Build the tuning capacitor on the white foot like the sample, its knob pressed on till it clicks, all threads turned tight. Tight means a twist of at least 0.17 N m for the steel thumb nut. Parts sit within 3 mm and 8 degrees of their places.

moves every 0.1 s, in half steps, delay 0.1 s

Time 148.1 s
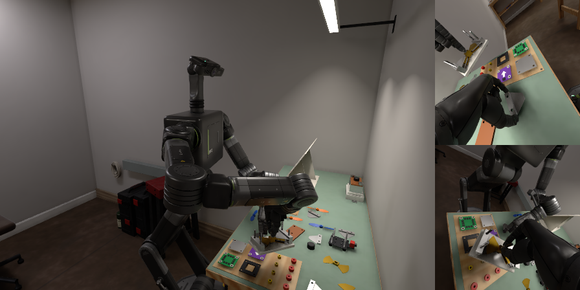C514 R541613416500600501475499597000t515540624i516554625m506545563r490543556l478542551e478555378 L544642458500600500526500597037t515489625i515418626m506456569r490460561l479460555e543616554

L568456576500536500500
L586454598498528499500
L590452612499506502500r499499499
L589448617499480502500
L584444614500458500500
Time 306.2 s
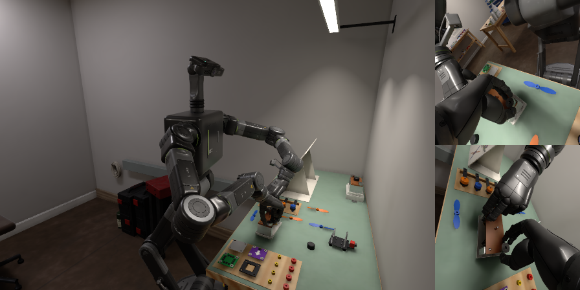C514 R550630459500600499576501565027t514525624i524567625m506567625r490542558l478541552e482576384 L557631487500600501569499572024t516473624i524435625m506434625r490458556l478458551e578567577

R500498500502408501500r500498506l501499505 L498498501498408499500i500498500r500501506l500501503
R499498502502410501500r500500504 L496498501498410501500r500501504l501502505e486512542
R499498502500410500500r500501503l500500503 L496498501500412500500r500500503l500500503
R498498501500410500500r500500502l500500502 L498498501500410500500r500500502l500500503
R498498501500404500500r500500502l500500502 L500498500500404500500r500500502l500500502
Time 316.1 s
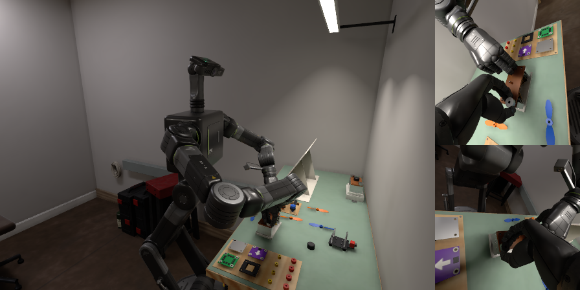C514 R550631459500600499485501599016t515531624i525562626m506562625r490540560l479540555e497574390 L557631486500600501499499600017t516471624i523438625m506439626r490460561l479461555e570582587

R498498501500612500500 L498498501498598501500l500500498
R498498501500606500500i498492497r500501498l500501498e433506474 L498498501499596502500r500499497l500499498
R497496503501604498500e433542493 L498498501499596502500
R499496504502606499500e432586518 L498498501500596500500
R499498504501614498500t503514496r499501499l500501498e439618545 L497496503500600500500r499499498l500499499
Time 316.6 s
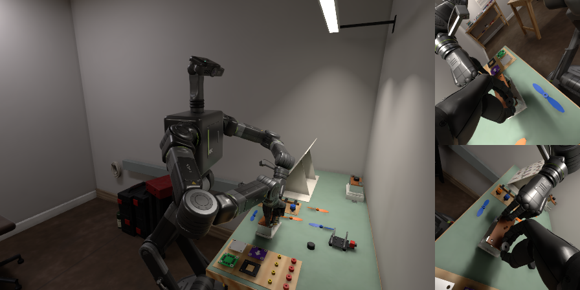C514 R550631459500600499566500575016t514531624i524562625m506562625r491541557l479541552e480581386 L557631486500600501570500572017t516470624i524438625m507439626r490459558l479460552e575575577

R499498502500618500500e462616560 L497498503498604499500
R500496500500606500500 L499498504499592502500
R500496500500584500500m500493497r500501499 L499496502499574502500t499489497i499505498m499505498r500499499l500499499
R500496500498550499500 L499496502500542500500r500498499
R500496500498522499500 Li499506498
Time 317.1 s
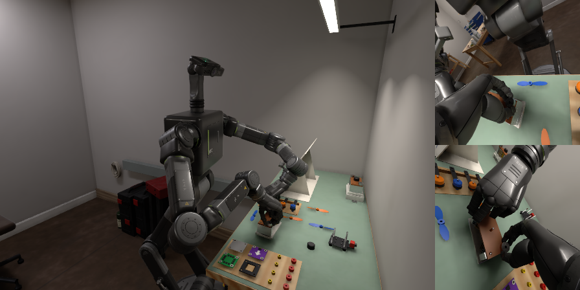C514 R550631459500600500600500508016t513531624i524562625m506562625r490542556l478541551e476600397 L557631486500600500599500513017t516471624i524438625m506439626r490457556l478458551e577575561

R500496500498506499500 L497498503500504500500
Lt499488497i499507498m500506498
Rt505514496 Lt499487496m500507497
Lt499485496i499508498
Rt503508498i499496499m500496499 Lt500479494i499510497m500510496
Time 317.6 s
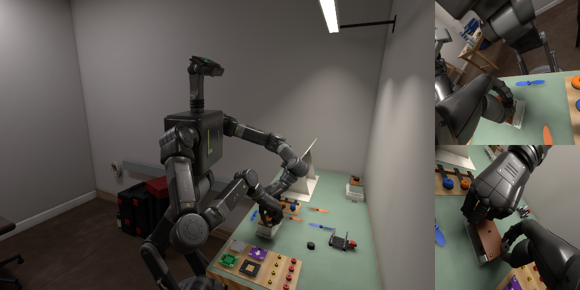C514 R550631459500600500600500507016t514531624i525562625m506562625r490543556l478541551e476601398 L557631486499600500599501512017t515471624i524438625m506440626r490457556l478458551e577575561

R502496501500498500500t500501500i500499500m500499500 Lt500477492i498512496m500511495
R502496501500488500500t499499500i500501500m500501500 Lt501477492
R502494501500470500500t500499500i500502500m500502500
R499494502500446500500t500499500i500503500m500503500
R498496501500416500500t500499500i500503500m500503500
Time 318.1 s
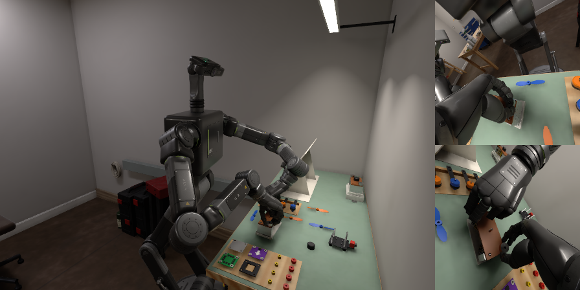C514 R550631459500600500595500531022t514527625i525564625m507565626r490543556l478541551e475597395 L557631486499600500599501512016t515470624i523439625m506440626r490457556l478458551e577575561

R497498503500396500500t499499499m500503500
R499498502500388500500
R499498504502396501500t500499500i500501500r500499502l500499502
R499498504502414501500t501500500i499501500r500499504l500499503
R498500506502438501500r500497505l501498506 Lt500479493i499511497m499510496
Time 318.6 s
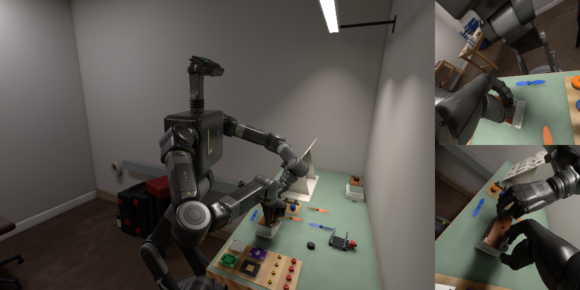C514 R550631459500600499549501587026t513526624i525566625m507567626r490542558l478541552e481585388 L557631486499600500599501512016t515470624i523439625m506440626r490457556l478458551e577575561

R498500506500466500500t501500500r500499506l500500504 Lt500480493i499510496m499509496
Rt501500500l500500502 Lt500479493
Rr500501503l500500502
Rr500500502
R498498501t501501500i500499500m500497499r500500502l501499503 Lt501477492i498511496m500510495
Rt501504500i500495500m500494499
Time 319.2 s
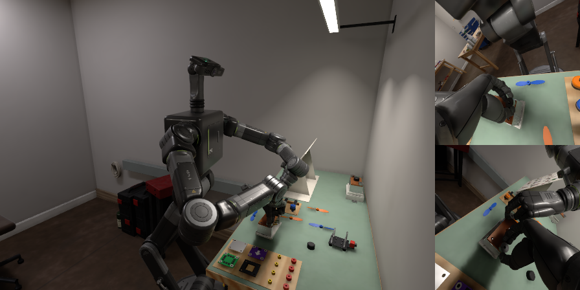C514 R550631459500600499535500594025t514526624i524567625m507567625r490540565l478539558e483585389 L557631486499600500599501512016t515470624i524439625m506440626r490457556l478458551e577575561

Rm500495500
Rt500499500i500495500m500496500
Rm500501500
Rt501508499i499497499m500497499
Rt502517496i499493498m499493497r500500497l500500498
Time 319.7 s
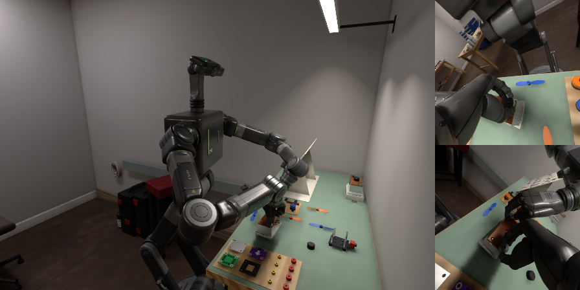C514 R550631459500600500535500594020t515527624i524562626m507562625r490540566l479539559e483585389 L557631486499600500599501512016t515470624i524439625m506440625r490457556l478458551e577575561

Rt502519495i498492497m499492497l501500497
Rt501515495r500500497
R499498502500518500500t501516495i499491497m500492497r500500497l501501497
R499498502501542498500r500500497
R498498501501560498500l500500498
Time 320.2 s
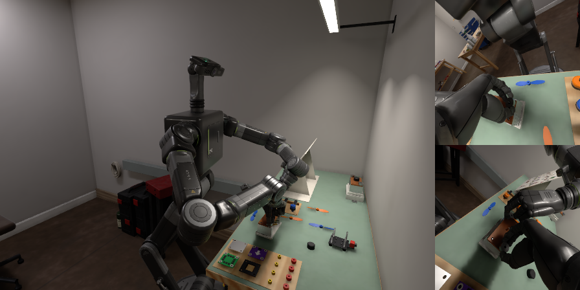C514 R550631459500600500550500586016t514530624i525561625m506561625r490540561l479540555e481585388 L557631486499600500599501512016t515470624i524439625m506440625r490457556l478458551e577575561

R498498501501564498500r500500497l500500498
R499498502500564500500
R499498502500564500500t506516496r500501497l500501498
R500498500500564500500t507519495i497491497m499491496
R500496500500564500500t508521494i497490497m499490496l500501499
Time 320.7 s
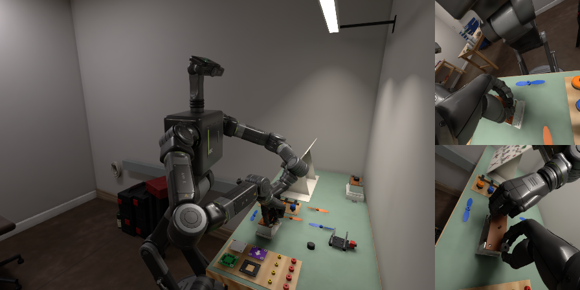C514 R550631459500600500586500550015t511531624i525560625m506561625r490541557l479540552e476590390 L557631486499600500599501512016t515470624i524439625m506440625r490457556l478458551e577575561

R500496500500546500500t509521493i497489496m499489495r499501499l500501499
hold
Rr500501499l500501499
hold
hold
R500498500498524499500
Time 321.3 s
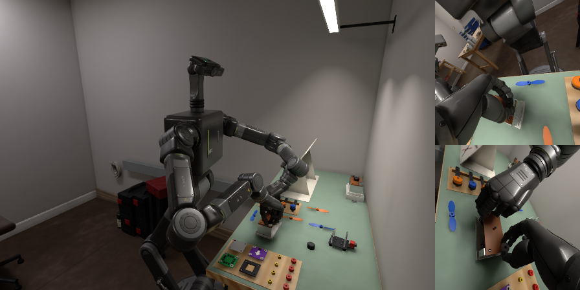C514 R550631459500600500593500536014t511531624i525560625m505560625r490542556l478542551e475593392 L557631486499600500599501512016t515470624i524439625m506440625r490457556l478458551e577575561

R500498500498548499500t510521493r499501499
R500498500500564500500
R500498500500566500500
R498498499500564500500
R498498499498566499500
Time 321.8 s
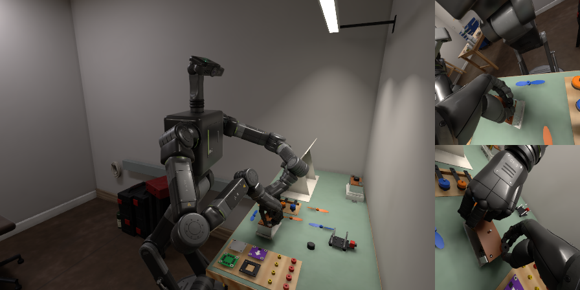C514 R550631458500600500599500488014t511531624i525561625m505559624r490543556l478542551e478603400 L557631486499600500599501512016t515470624i524439625m506440625r490457556l478458551e577575561

R498498501500564500500t511522492i496487495m500491496e532542555 Lt502477492i497512496m500510496
R496498505500560500500
R498498506500542500500t512522492m501496498
hold
hold
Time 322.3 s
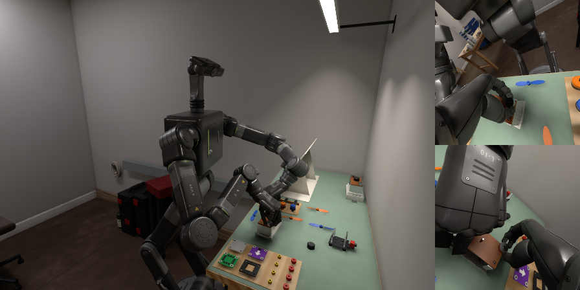C514 R550631458501600500589499455011t511533623i523562625m506555622r490543556l478542551e483610410 L557631486499600501599501512016t515470624i523439625m506440625r490457556l478458551e577575561

hold
R500498508500496500500t510515495i499488496m500499500
R500498508500492500500t503505499i500496499
R500496508500478500500t500499500i500501500m500501500
R500494508499460502500t500499500i499501500m500502500
R500494508499432502500t500498500i499502500m500503500
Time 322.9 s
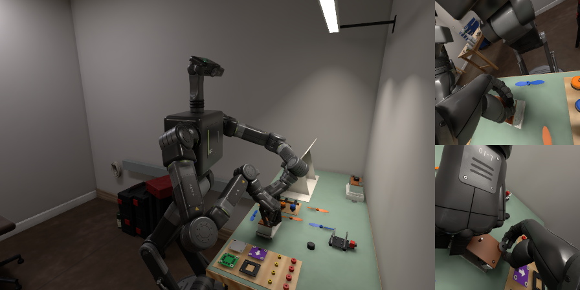C514 R550631458501600500592499461013t511531624i523564626m506555623r490543556l478542551e481608407 L557631486499600500599501512016t516470624i523439625m506440625r490457556l478458551e577575561

R500496506500408500500t501498500i500502500m500503500e468434424
R498498506500396500500t501497500i500503500m500504500
R496498505502396501500m501505501
R498498508502414501500i500501500m501505501
R497500510502434499500
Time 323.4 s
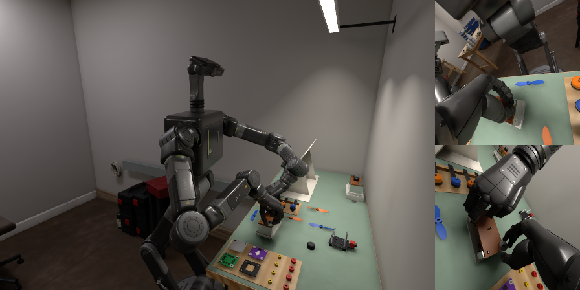C514 R550631458500600499594501533020t512527624i523568626m506557621r490543556l478542551e476593391 L557631486499600501599501512016t516470624i523439625m506440625r490457556l478458551e577575561

R498500508502464499500m501504501
hold
R498500501500498500500 Lt500476492m500509497
hold
Rm499498500
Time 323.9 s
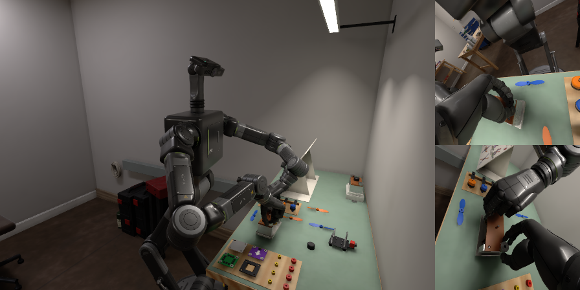C514 R550631459501600500585500553023t512527624i523567626m507564623r490543556l478542551e476590390 L557631486499600500599501512016t515470625i523439625m507440626r490457556l478458551e577575561

R498498499t503504501i501494500m499505503r501497511l501497509
Rm499504502
Ri500494500
Ri499496499m500498500r500500502
Rt502510497i499493497m500494498r499501498l500500499
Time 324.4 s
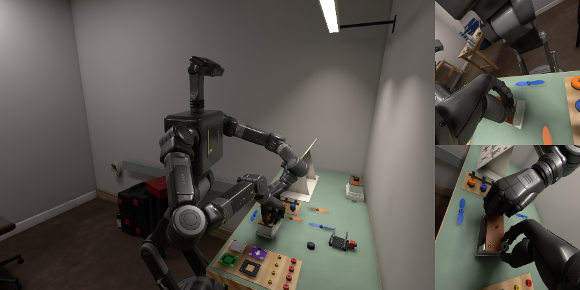C514 R550631459501600500585500553021t514529625i524564626m506567625r491540566l479539559e476590390 L557631486499600500599501512016t515470625i523439625m507440626r490457556l478458551e577575561

Rt502517494i498490496m500491497r500500497l500500497
Rt503520493i498488496m500492497r500500497l501500497
Rt502516495i498489497m500495498r500500497l501501497
R499498502500512500500t503514496r500500497
R499498502500534500500r500500497l500500498
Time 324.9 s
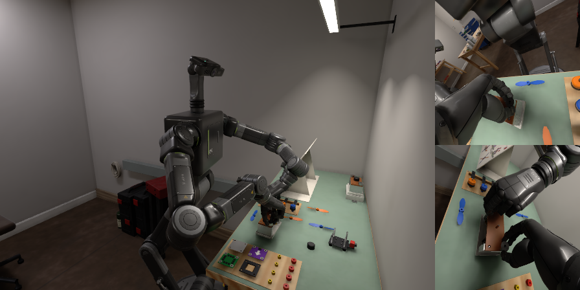C514 R550631459501600500585500553016t513532624i524563626m506563624r490540562l479540556e475590390 L557631486499600500599501512016t515470625i523439625m507440626r490457556l478458551e577575561

R499498502500554500500m500496499r500500497l500500498
R499496502500562500500
R500496500500564500500i498490497r500501497l500501498
R500498500498564499500t506517495i498490497m499494498l500501498
R501498498498566499500t508519494i498490497m499492497e523542544
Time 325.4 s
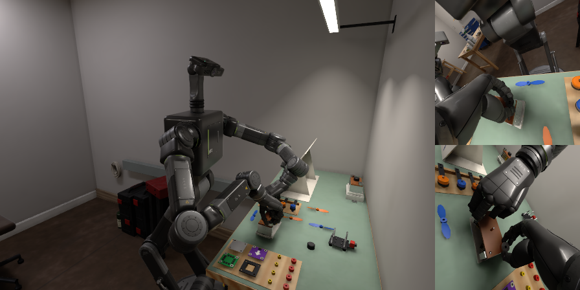C514 R550631459500600500600500507015t510532623i525561625m506563624r490541558l479540552e477600397 L557631486499600500599501512016t515470625i523439625m507440626r490457556l478458551e577575561

R499498498498566499500t509521493i497489496m499491496r499501499l500501499
R499498498500552500500t510521493i497488496l500501499
R497498503500530500500m500494498r499501499
Rt511520493r500501499 Li499512496m499510495
hold
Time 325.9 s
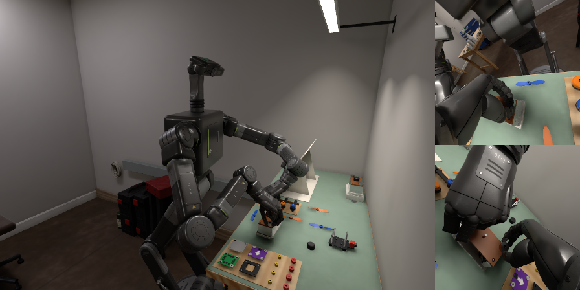C514 R550631459501600500596500472013t509533623i525562626m506561624r490542556l478542551e480606405 L557631486499600500599501512016t515470625i523439625m507440626r490457556l478458551e577575561

hold
R499498504500498500500t506510497i498493498m500497499
R499498504500492500500t500499500i500499500m500499500
R499496504500476500500i500501500m500501500
R499494504499456502500t500499500i500502500m500502500
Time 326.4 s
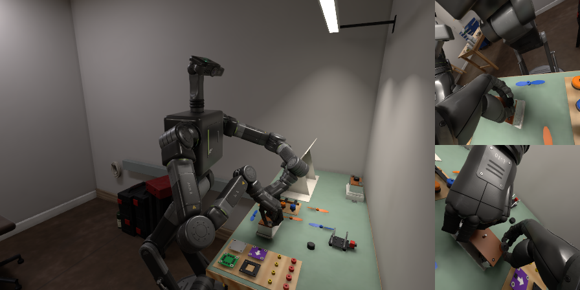C514 R550631459501600500598499479016t508531623i525563626m506562624r490542556l478542551e480605403 L557631486499600500599501512016t515470624i525439625m506440626r490457556l478458551e577575561

R499496504499426502500t501499500i500502500m500502500
R499496502500404500500t501498500i500503500m500502500
R500498500501408498500t501497500i500503500m500503500
R500498500501426498500
R499500502501456498500m500501500
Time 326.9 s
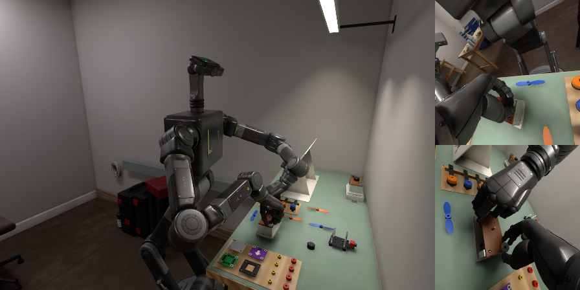C514 R550631459500600499591500541023t509528623i525567626m506566624r490542556l478542551e476593392 L557631486499600500599501512016t515470624i525439625m506440626r490457556l478458551e577575561

Rt501499500i500502500m500499500r500499502l500499501e501482488
Rt503499500i499501499m500500501r500499504l500498504
Rt504499501l500499503
Rt504499501m501501501r500499506l501499505
Rr500499505l501499504
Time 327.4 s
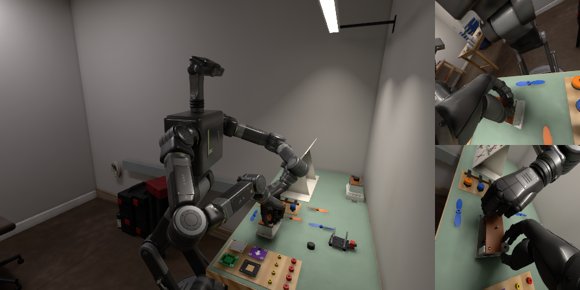C514 R551631459501600500587500549026t513527624i524568625m506566625r490541561l478540555e476590390 L557631486499600500599501512016t515470624i525439625m506440626r490457556l478458551e577575561

Rt502500500i500499500r500500504l501499504
Rm500501500r500500502 L499496504
Rr500500502l500500502
Rl500500501
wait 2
Rt500504500i500496500m500495500
hold
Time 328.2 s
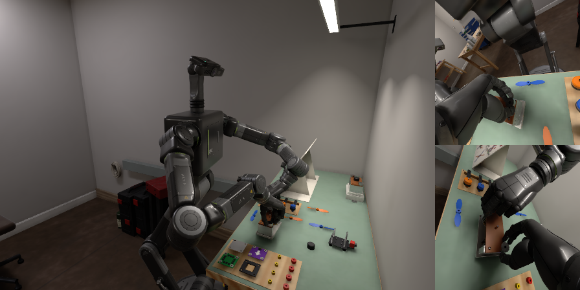C514 R550631459501600500587499549024t515527624i524566625m506567626r490540566l479539560e476590390 L557631486499600500599501512016t515470624i525439625m506440626r490457556l478458551e577575561

Rt500504500i500496500m500494500
Rt500499500i500496500m500494499
Ri500496500m500499499 Lt502477492i497512496
Rt501505499i499499500m500497499
Rt501515496i499496498m499494497r500500498l500500498
Rt502522493i498493497m499490496r500500497l501500497
R499498502500512500500t501516495i499494498m499492497
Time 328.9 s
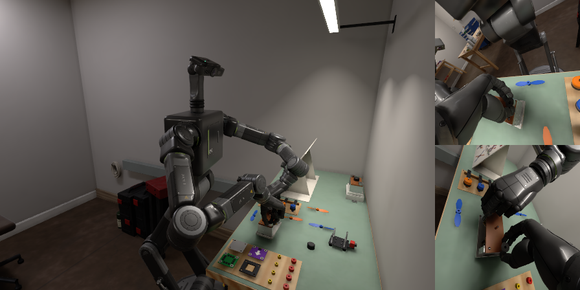C514 R550631459501600500587500549016t515531624i524562625m506562625r490540564l479539557e476590390 L557631486499600500599501512016t515470624i524439625m506440626r490457556l478458551e577575561

R499498502500534500500m500491497r500500497l501501497
R499496502500554500500r500500497
R499496502500564500500i499494498l500500498
R499498502500566500500t503515496i498493498m500491496r500500497l500500498
R500498500500564500500t505516496m500490496l500500498
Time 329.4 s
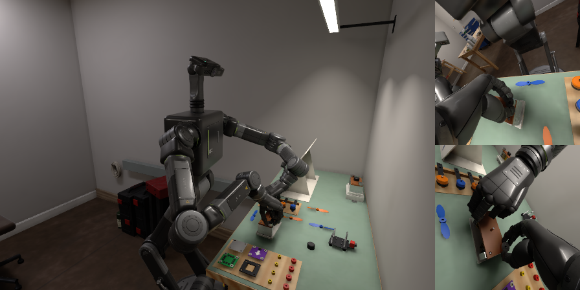C514 R550631459500600500599500511015t511531623i524561625m506562626r490540560l479540554e477598396 L557631486499600500599501512016t515470624i524439625m506440626r490457556l478458551e577575561

R500496500498552499500t508518494i498492497m499489495r500501497l500501498
R499496502498530499500t509521493i498490497m499489495l500501498 L499496502501500498500
hold
Rt509521493r499501499l500501499
Ri498490496l500501499 L498498501
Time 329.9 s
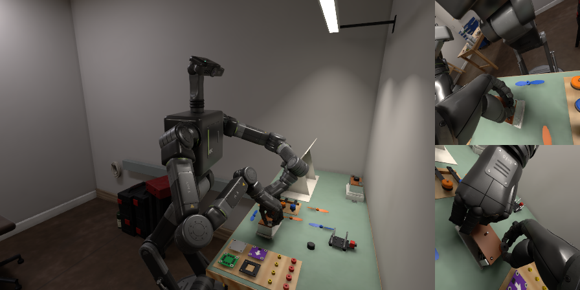C514 R551631459501600500599499488014t511531624i524561625m506560625r490541557l478541551e479603401 L557631486500600501599500512016t515470624i524439625m506440626r490457556l478458551e577574561

R499498502500502500500
R499498502500518500500t510522492m499491496r500501499
R498498501500532500500
R497496503500528500500t511522492r500501499
R499496504
Rt512520493i497488496m500494497 L498496501
